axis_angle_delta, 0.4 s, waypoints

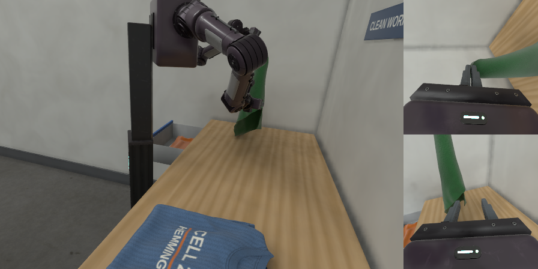R 439 -107 1104, 75 63 -21, 64 -77 0, 50. L 562 113 1351, 88 1 -47, -47 0 -88, 2. Base. Camera -171 -1153 1372, 29 89 -36, 96 -29 7

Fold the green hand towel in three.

right position: 0.0 0.0 0.0
left position: -0.1 -0.1 0.2; rotation: -0.65 -0.01 -0.76 0.7; gripper: 0.0
base: 0.0 0.0 0.0
